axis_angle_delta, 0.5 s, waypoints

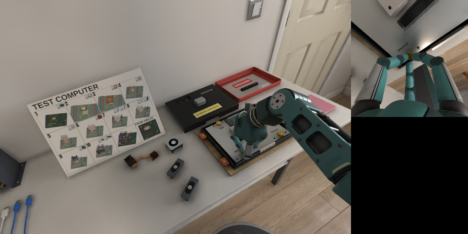R 278 153 55, 0 0 -100, -36 -93 0, 13, tips 0 -12 153, 14 8 153, -14 8 153. Base. Camera -113 183 559, 65 36 -67, 37 -92 -13

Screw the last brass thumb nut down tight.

position: 0.1 0.0 0.1; rotation: 0.00 0.00 1.00 56.6; gripper: 0.4; thumb: 0.0 0.2 0.0; index: -0.5 -0.3 0.0; middle: 0.5 -0.3 0.0
base: 0.0 0.0 0.0
